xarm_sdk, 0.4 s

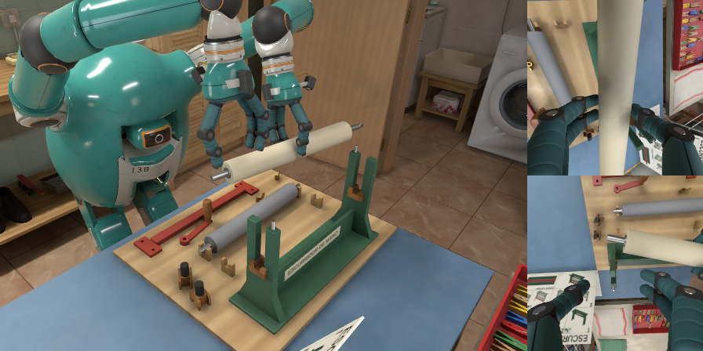R 609 -94 333, 16 1 -99, -9 100 -1, 70, tips 0 -44 145, 12 43 147, -12 43 147. L 584 73 269, 37 -5 -93, 92 -15 37, 39, tips 0 28 145, 12 -28 147, -12 -28 147. Base. Camera 1088 -497 671, -61 59 -53, 69 73 3
right.set_servo_cartesian([608.9, -94.1, 333.2, -179.5, 9.4, -174.6])
right.set_gripper_position(470)
right.move_thumb(0.0, -44.1, 145.5)
right.move_index(11.5, 42.7, 146.7)
right.move_middle(-11.5, 42.7, 146.8)
left.set_servo_cartesian([583.7, 73.2, 269.3, 158.2, -0.4, 80.8])
left.set_gripper_position(260)
left.move_thumb(0.0, 27.8, 145.2)
left.move_index(11.5, -27.9, 146.7)
left.move_middle(-11.5, -27.8, 146.6)
base.move(0.0, 0.0, 0.0)

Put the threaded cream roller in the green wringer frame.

right.set_servo_cartesian([607.7, -94.4, 316.7, -179.6, 9.3, -174.5])
right.set_gripper_position(474)
right.move_thumb(0.0, -44.6, 145.3)
right.move_index(11.5, 43.0, 146.7)
right.move_middle(-11.5, 43.1, 146.8)
left.set_servo_cartesian([648.5, 66.0, 268.9, 157.6, -0.1, 93.0])
left.set_gripper_position(155)
left.move_thumb(0.0, 14.9, 141.2)
left.move_index(11.5, -16.6, 143.7)
left.move_middle(-11.5, -16.7, 143.6)
